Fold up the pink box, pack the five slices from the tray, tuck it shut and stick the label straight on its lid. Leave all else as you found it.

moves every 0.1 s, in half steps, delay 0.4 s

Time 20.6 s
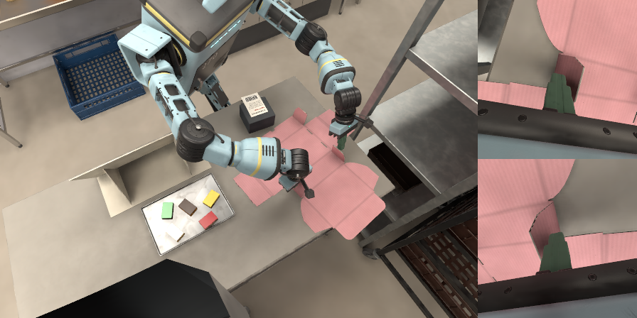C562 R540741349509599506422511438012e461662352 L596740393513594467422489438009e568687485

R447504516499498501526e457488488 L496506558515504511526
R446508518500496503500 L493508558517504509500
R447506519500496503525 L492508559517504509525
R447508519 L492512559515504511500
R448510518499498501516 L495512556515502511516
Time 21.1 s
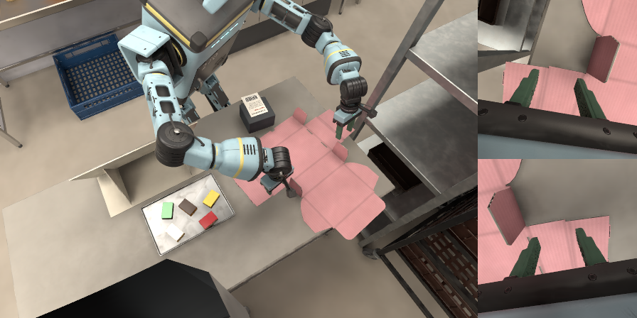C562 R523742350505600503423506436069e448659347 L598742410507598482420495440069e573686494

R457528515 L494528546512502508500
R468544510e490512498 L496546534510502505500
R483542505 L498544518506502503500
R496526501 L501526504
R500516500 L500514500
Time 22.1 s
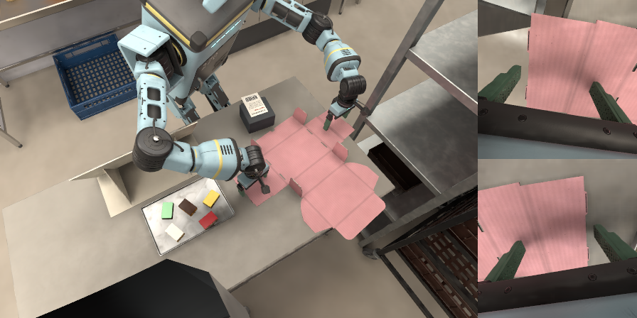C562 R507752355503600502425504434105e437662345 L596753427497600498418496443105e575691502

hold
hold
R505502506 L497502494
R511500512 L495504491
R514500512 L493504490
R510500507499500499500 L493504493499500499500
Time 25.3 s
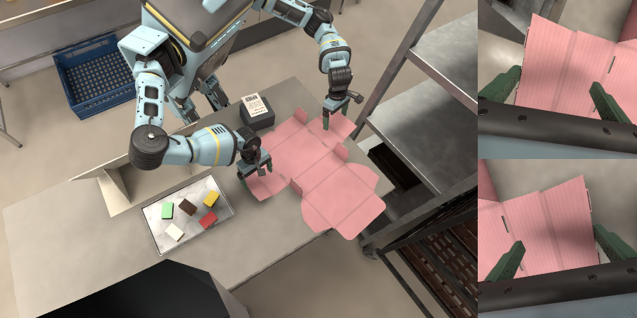C562 R510747357513598489421504439105e434660345 L595748425508598484422496438105e577691510

R505486506 L492484497500500500500
R501468504500500500467 L497462500500500500467
R505460506 L493458493499500501500e507476502
R511464509503500497472 L489466491496500504473
R511470509505500493500 L489470491495500507500
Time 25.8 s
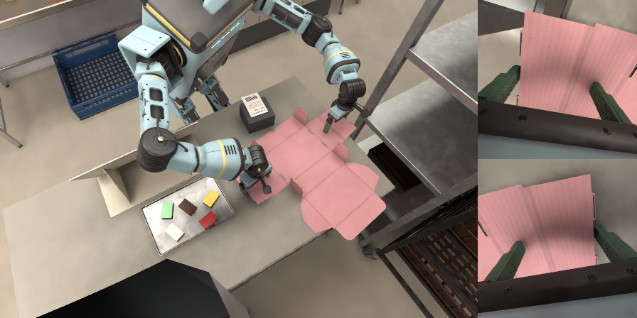C562 R510752356503600502421504439096e439662345 L595753426497600498421496439096e575691501

R514472512507498490476 L486474488494502508476
R512476510507500490500 L486476488493500510500
R515480511509500489480 L486480488491500511479
R512488510507500490500 L486488488493500510500
R510494507506500492482 L489492491493500507482
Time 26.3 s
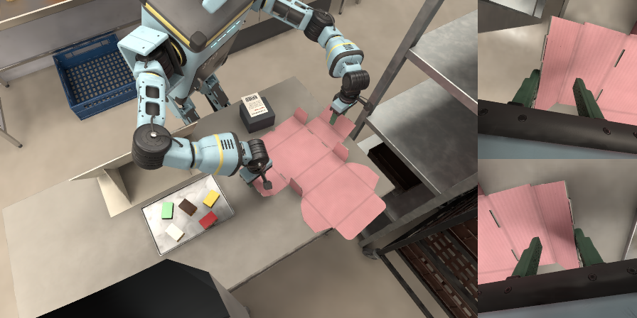C562 R510743357505600504421507439043e436658345 L594743425494600496421493438044e576687501

R501490501500500497500 L497490497499500501500
R500482500497500503500 L500484500503500497500
R507472505493500510500 L493472495507500490500
R517462512488500514500e544464509 L486462488510498488500
R525456518488498514500 L477456481509498486500
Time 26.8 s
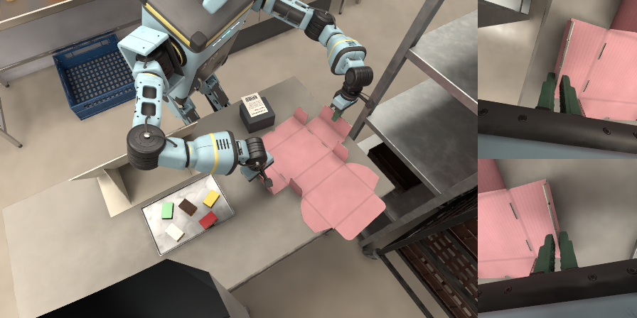C562 R512738359512599509422515439002e433658345 L592738423488599491422485439002e577686502

R527458521491498511500 L471458478509498489500
R529466525493498510500 L468464475509500489500
R533468527493500510500 L466468472509500489500
R538474530491498511500 L462474470507498490500
R541480530491498511500 L460480469507498490500
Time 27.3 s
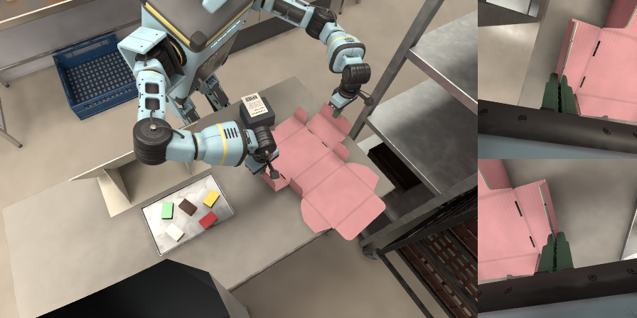C562 R516730362502600502421503439002e443651347 L589730420498600498421497439002e576680496

R541486533493498510500 L459486467507498490500
R538492530493498507500 L462492467506498492500
R525496521496498504500 L475496479504498496500
hold
hold
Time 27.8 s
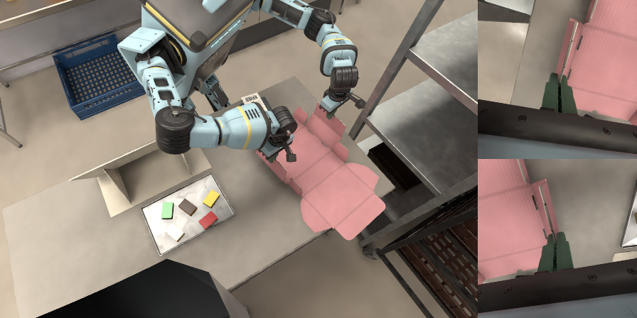C562 R526723369491599494421490439002e460647353 L579723413508600506421510439002e571676485

L499500499499498501500
hold
hold
R479498484508498488516e454496480 L523496516493498510516e520498528
R457496469514498479530e411500463 L544494533485498519530e536504557
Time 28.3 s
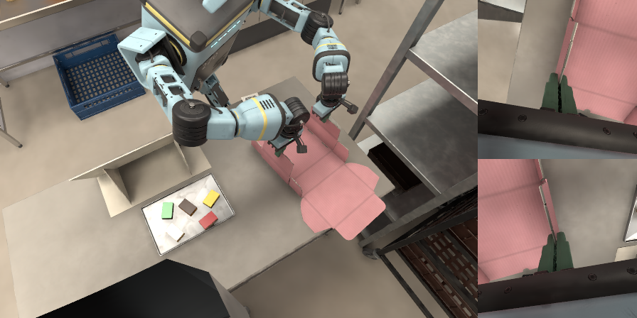C562 R530722373488599491422485440002e465647355 L575722410512599509422515440002e568675482

R448502461516500479500e398512461 L551502540484498521500e537512564
R453508464513500485517 L544510536488500517518
R466482472505500493500 L537482528495500507500
R482452478497500503500 L522450521500500497500
R514468476500500506500 L491468519493500487500
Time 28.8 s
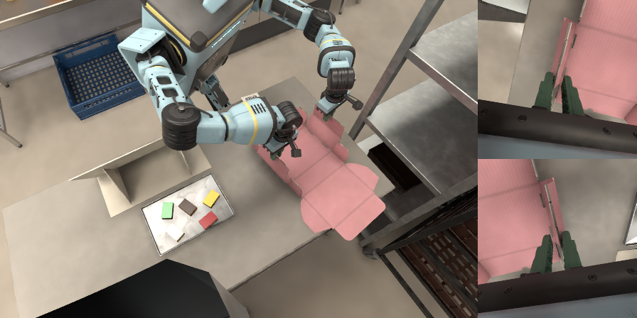C562 R524721368497600497421496438030e450647350 L581721414503600502421504439029e574676491

R542508472505500509500 L462512524484500482500
R562532467508500509500 L447536525477500481500
R572534463510500507500e580526522 L440536526473500479500
R572536463508500506500e584526529 L437536529473500479500
R569534463508500506500 L437534529473500479500
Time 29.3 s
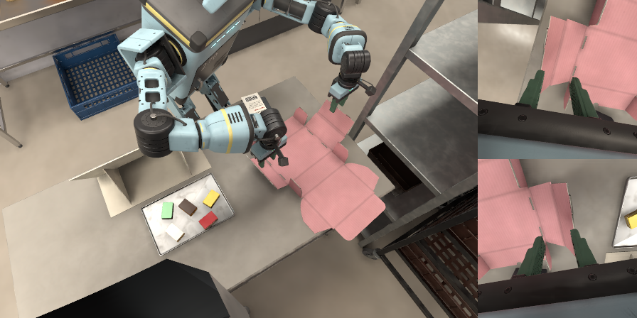C562 R521717361499600502421501439040e448648349 L584717421505600495421501439040e578677501

R562532467507500505500 L442530526474500481500
R553528472504500504500 L451526521479500484500
R545522475504500504500 L460520515483500488500e496520522
R540520479506500503500 L465520516485500489500e496518520
R526514487 L475514512490502493500
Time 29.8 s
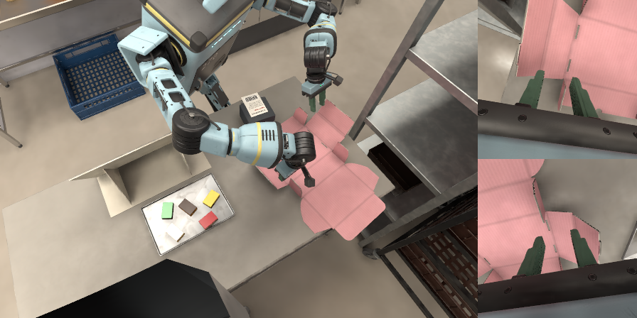C562 R539726351492599510421500439040e470657357 L568726428524593470421500438040e580688518

R512506495
L497498500499500499500
hold
hold
R501528499499500501497 L503528497500500500497
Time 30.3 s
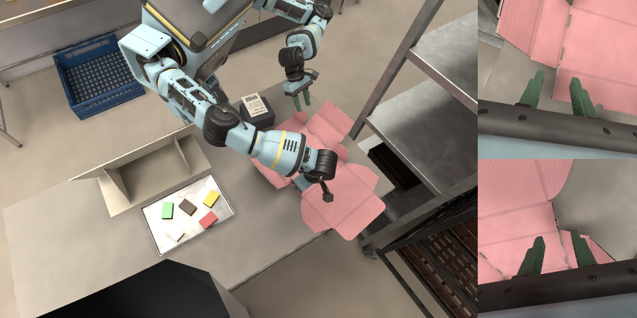C562 R549731347489598514421500438040e483664366 L559731432532585458421500439040e579692522

R503552500 L500552494500500500490
R503556503500502500493 L499554496
R504536502 L497536497
R501518501500500500500 L496520498
R501506501
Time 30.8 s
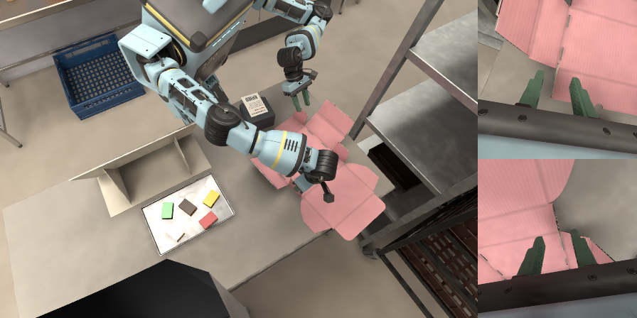C562 R549734346489598513421500438037e485668368 L559735432533585458421500438031e578696522

hold
R500502500500500500470 L500500500500502500470
hold
hold
hold
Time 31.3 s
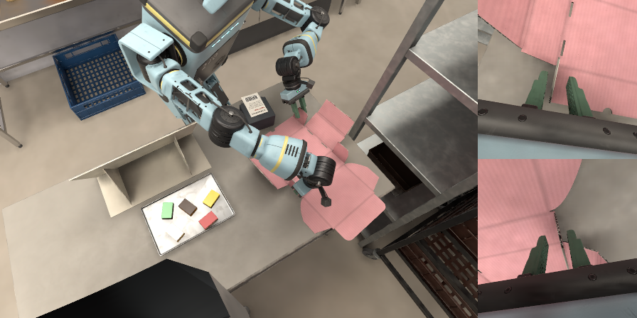C562 R550741347489598513421500439030e486671369 L558741431533585458421500439030e577698522

hold
hold
R499494501492500494500 L504498496508498506500
R494490505485500489500e452458454 L507496493517498512500
R491490508482500487500 L506496492518500513500
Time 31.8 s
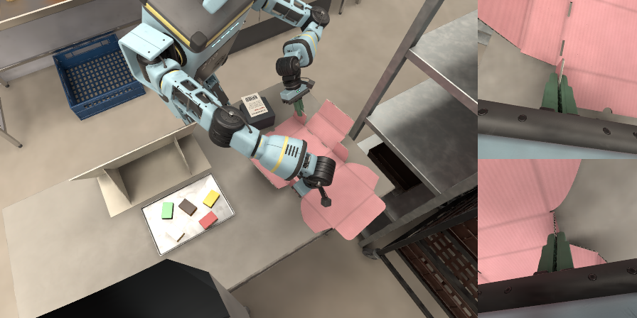C562 R550741347489599513421500439002e486671369 L558741431532585458421500439002e577698523

R490490510479500484500 L507496490521498516500
R490488512475500479500 L509494489526498519500e503476459
R488488514474500478500 L510496488527498521500
R488490517471500478500 L510496488527498521500
R488490517471498478500 L510498488527498521500
